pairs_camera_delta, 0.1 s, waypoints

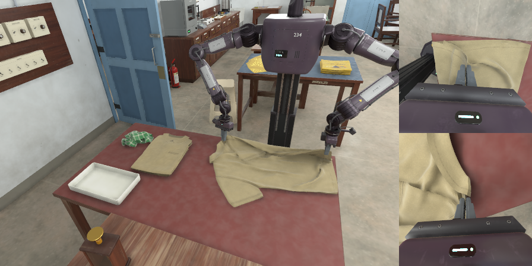R 155 37 1524, 0 91 41, -73 -28 62, 3. L 681 102 1271, 7 83 55, -39 53 -75, 2. Base. Camera 932, -7 -83 -55

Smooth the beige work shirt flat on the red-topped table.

R: position x=-2 y=-2 z=-6 rotation rx=-0.3 ry=+0.3 rz=+0.1 grip=-3 | L: position x=-8 y=-15 z=-26 rotation rx=+0.1 ry=-0.1 rz=-0.1 grip=-1 | base forward=+0 left=-1 turn_left=+0.0
